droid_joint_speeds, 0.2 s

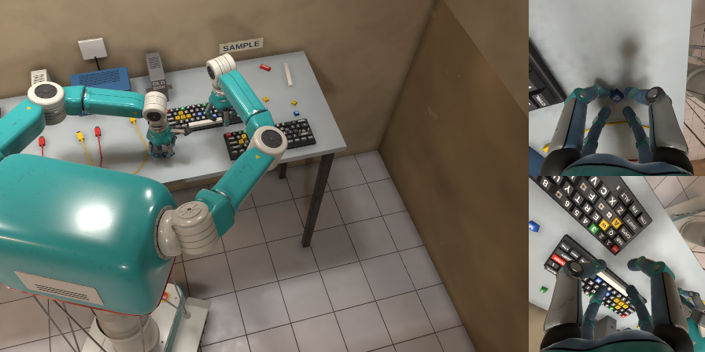R joints 74 39 -56 72 -103 98 107, 565 -211 933, 1 0 -100, -45 89 -1, 44, tips 0 -29 123, 29 0 124, 0 29 123, -29 0 123. L joints 84 12 -80 72 -96 81 -49, 449 -38 844, -1 -1 -100, -57 -82 1, 30, tips 0 22 123, 21 0 123, 0 -22 123, -21 0 123. Torso joints 427. Base. Camera -463 -494 2194, 55 7 -83, 20 -98 5

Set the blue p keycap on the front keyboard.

[0.00, 0.00, 0.00, -0.01, 0.00, 0.00, 0.00, 0.65, 0.000, 0.000, 0.000, 0.000, 0.000, 0.000, 0.000, 0.000, 0.000, 0.000, 0.000, 0.000, -0.07, -0.05, -0.05, -0.08, -0.05, -0.08, -0.04, 0.76, 0.000, 0.000, 0.000, 0.000, 0.000, 0.000, 0.000, 0.000, 0.000, 0.000, 0.000, 0.000, 0.000, 0.000, 0.000, 0.00]
